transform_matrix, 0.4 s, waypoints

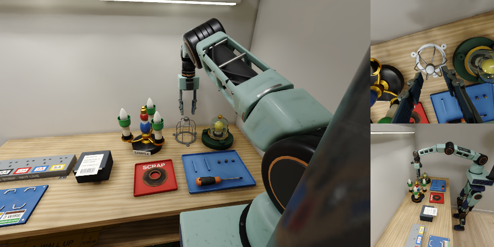R 715 53 177, 0 -1 -100, 3 -100 1, 46. Base. Camera -87 187 580, 85 -13 -51, -14 -99 2
matrix: 1.000 0.025 0.004 0.715 0.025 -1.000 -0.005 0.053 0.004 0.005 -1.000 0.177; gripper: 0.046
base: 0.000 0.000 0.000

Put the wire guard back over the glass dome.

matrix: 1.000 0.022 0.007 0.717 0.022 -1.000 0.000 0.058 0.007 0.000 -1.000 0.140
